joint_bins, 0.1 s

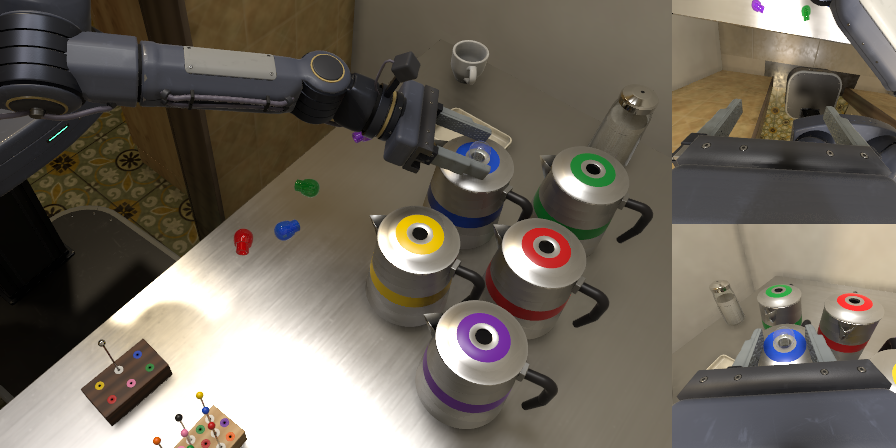R joints -38 98 12 23 72 -22 85, 704 336 949, 85 43 -31, 46 -89 1, 55. L joints 10 -5 13 101 -19 85 4, 336 291 1141, 0 0 -100, 0 -100 0, 110. Torso joints 519. Camera 873 -232 1549, -33 49 -81, 80 60 3

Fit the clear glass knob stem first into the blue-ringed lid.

127 117 124 145 119 125 143 128 128 128 128 128 128 128 128 255 128
